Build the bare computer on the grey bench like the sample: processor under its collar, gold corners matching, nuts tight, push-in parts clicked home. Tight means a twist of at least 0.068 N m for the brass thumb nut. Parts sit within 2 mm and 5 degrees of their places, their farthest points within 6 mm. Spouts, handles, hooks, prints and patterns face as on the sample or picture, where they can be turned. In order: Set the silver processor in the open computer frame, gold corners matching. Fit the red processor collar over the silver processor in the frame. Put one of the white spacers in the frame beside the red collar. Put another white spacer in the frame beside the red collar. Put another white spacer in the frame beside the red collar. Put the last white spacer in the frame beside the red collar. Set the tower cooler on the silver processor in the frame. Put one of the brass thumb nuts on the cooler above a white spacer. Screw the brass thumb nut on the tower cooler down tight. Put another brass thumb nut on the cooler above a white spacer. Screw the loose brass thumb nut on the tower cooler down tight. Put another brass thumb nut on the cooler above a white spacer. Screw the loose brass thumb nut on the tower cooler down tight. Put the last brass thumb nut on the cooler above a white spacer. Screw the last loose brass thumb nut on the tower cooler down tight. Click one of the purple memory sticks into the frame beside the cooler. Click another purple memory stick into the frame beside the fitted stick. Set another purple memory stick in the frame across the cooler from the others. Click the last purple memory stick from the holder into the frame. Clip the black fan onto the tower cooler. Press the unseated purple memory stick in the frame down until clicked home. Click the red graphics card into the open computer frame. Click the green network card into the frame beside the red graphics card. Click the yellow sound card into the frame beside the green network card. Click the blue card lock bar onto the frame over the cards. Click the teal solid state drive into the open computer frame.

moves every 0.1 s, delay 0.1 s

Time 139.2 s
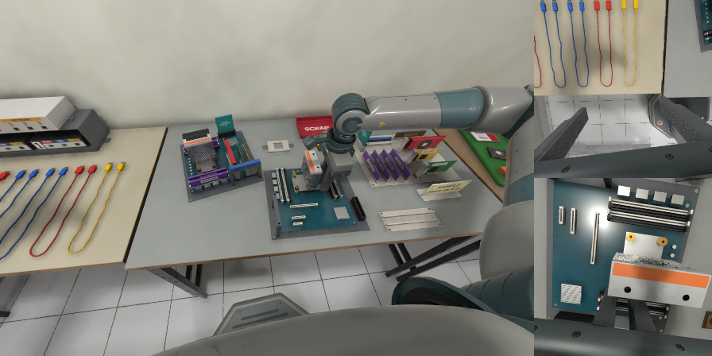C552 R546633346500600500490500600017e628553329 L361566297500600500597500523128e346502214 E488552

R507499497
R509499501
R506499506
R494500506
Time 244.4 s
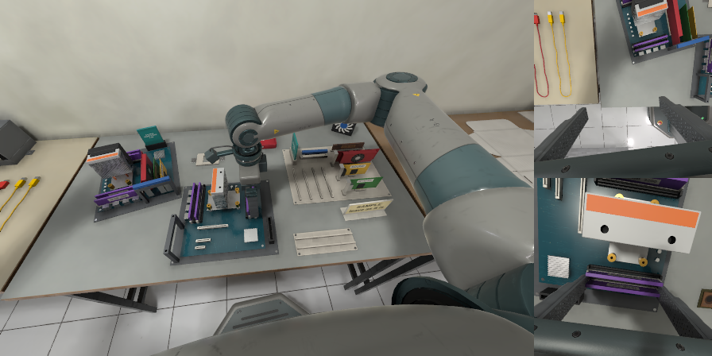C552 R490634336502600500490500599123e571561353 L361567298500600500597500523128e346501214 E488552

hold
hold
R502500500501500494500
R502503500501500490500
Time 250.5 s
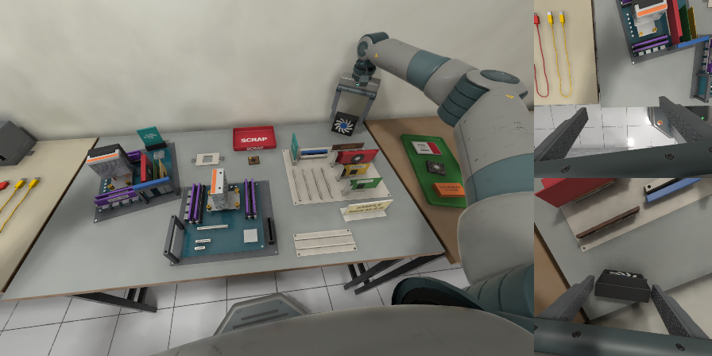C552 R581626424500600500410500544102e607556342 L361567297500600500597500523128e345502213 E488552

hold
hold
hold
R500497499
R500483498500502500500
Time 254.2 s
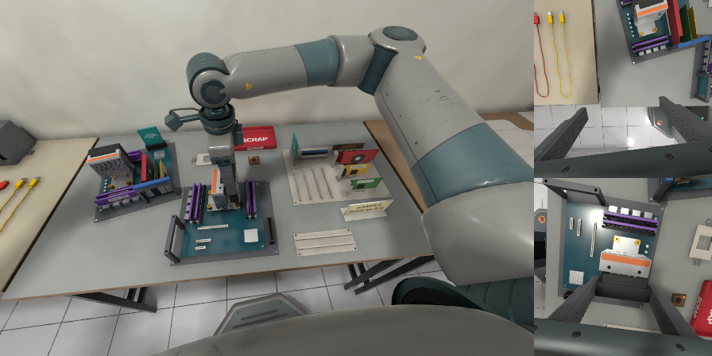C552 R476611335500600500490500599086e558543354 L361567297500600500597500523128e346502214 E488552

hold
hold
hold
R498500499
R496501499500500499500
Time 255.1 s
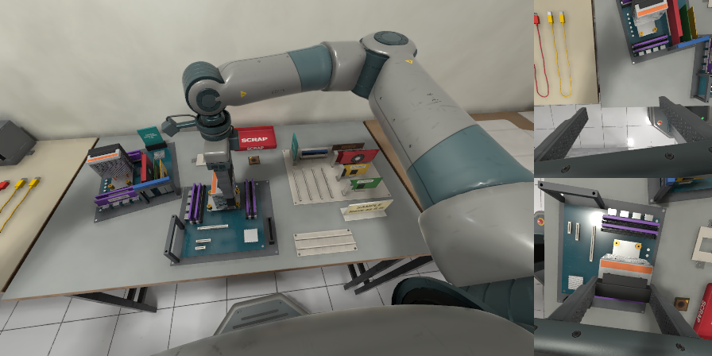C552 R474613335501600500490500600086e556544354 L361568297500600500597500523128e346502214 E488552

R501504499
R501504499
hold
hold
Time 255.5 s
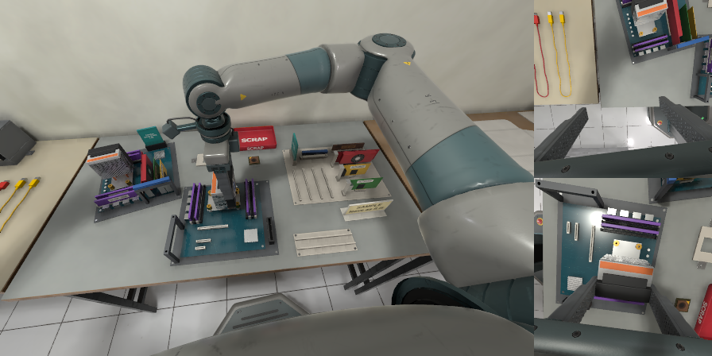C552 R474614335501600500490500600086e556545354 L361567297500600500597500523128e346502214 E488552

hold
hold
R501505500
R501511500500500501500
R502515500
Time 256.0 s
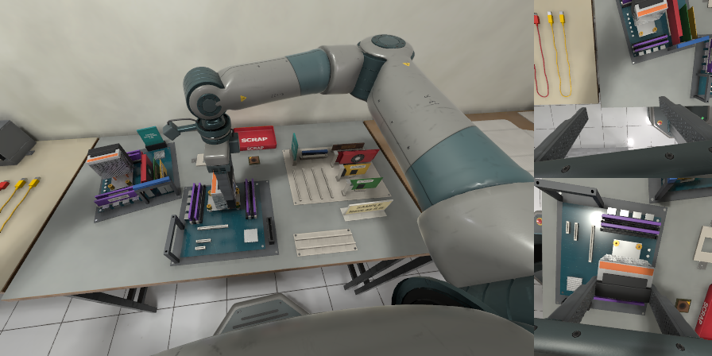C552 R474615335501600500490500600086e556546354 L361567297500600500597500523128e346502214 E488552

R501518500
R501519500
R502518500
R502512500
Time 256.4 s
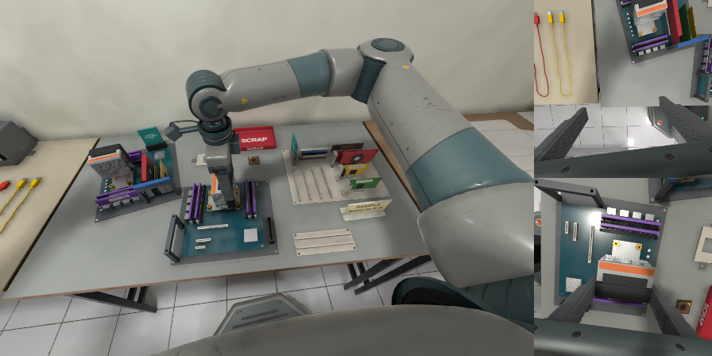C552 R473616336500600500490500599087e556547355 L361568298500600500597500523128e345502215 E488552

R502505500
R502502500
hold
hold
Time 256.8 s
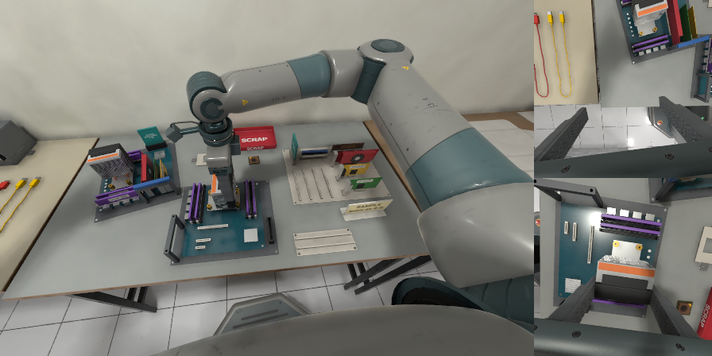C552 R474616335500600500490500600086e556547355 L361568298500600500597500523128e346502214 E488552

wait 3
R502499500
R502497500
hold
hold
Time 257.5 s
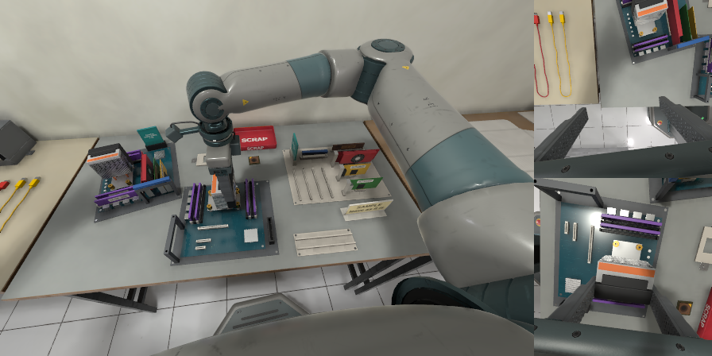C552 R474616335500600500490500600086e556547354 L361567297500600500597500523128e346502214 E488552

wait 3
R501498500
R501500500500500500510
R501500500500500500509
hold
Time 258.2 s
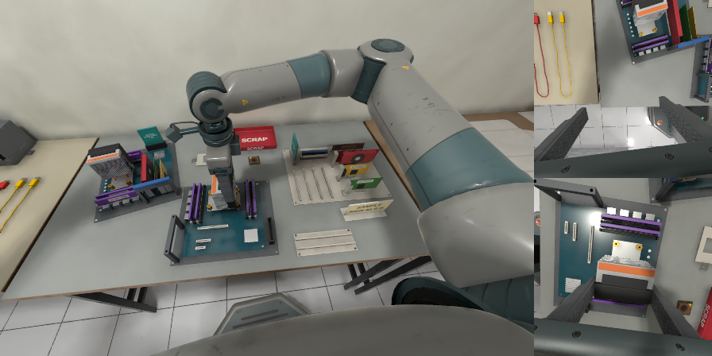C552 R474616335500600500490500599095e556547354 L361567297500600500597500523128e346502214 E488552

hold
R502500499
R510499499
R518500500
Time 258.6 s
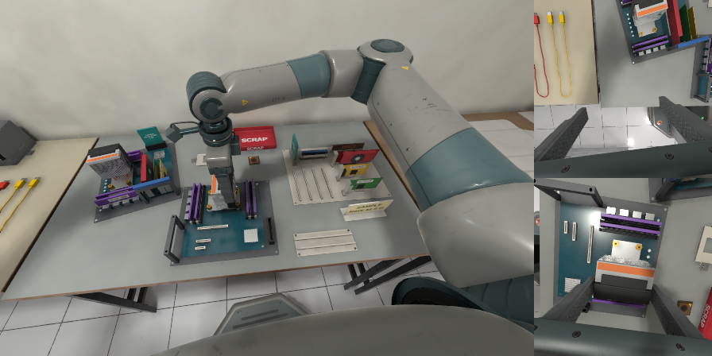C552 R474617335500600500490500599095e557547354 L361568297500600500597500523128e346502214 E488552

R526502501
R529506502
R525511502
R518515501500500500460
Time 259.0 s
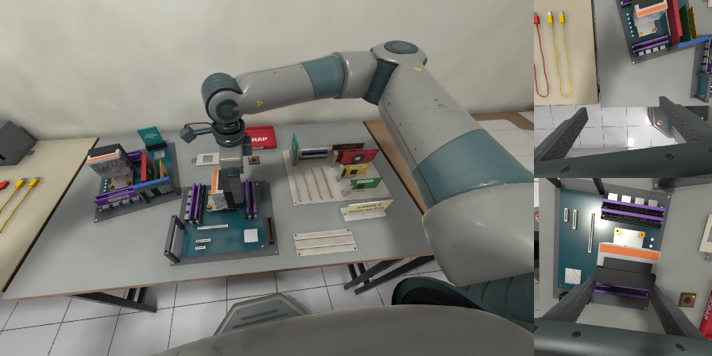C552 R482618335500600500490500599095e565548354 L361567297500600500597500523128e346502214 E488552

R510518500500500500460
R505519499500500500460
R503517499500500500460
R502514500500500500460
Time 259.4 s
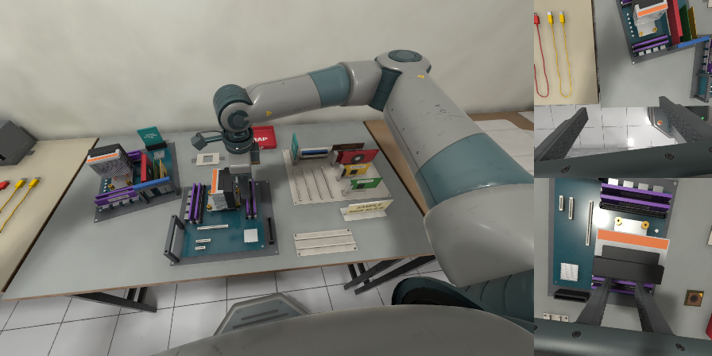C552 R484624336500600500490500599015e567552354 L361568297500600500597500523128e346502214 E488552

R501510500500500500485
hold
R501503499
hold
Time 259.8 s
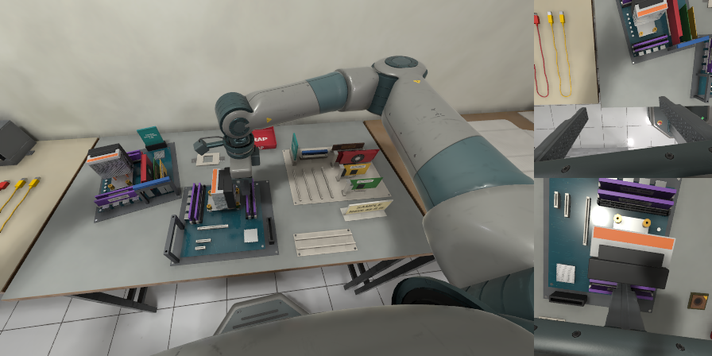C552 R484627336500600500490500599000e567554354 L361567297500600500597500523128e346502214 E488552

hold
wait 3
R501502499
R501505499
R501506499
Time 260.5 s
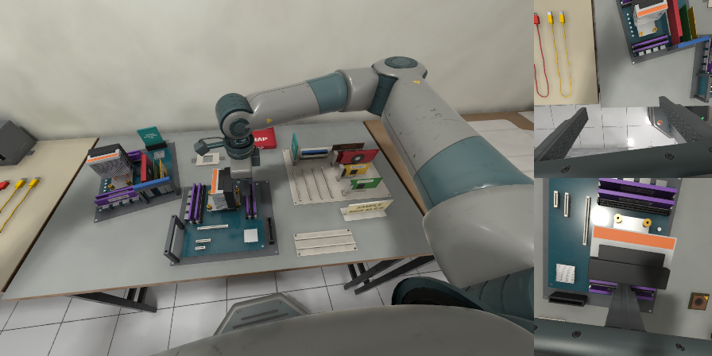C552 R485628336500600500490500599000e567555354 L361567297500600500597500523128e346502214 E488552

R501505500
R502502500
R503501500
R504501500
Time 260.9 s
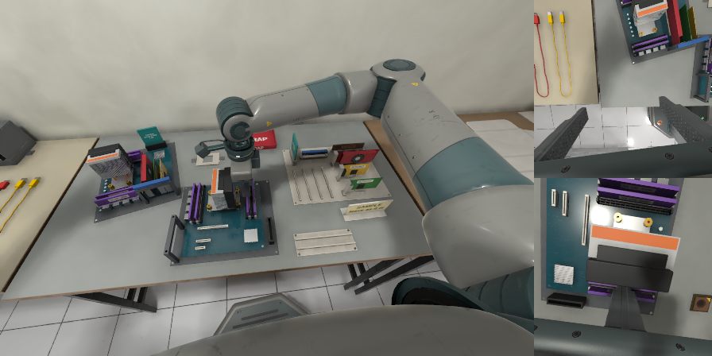C552 R485629336500600500490500599000e567555354 L361567297500600500597500523128e346502214 E488552

R504501500
hold
hold
hold
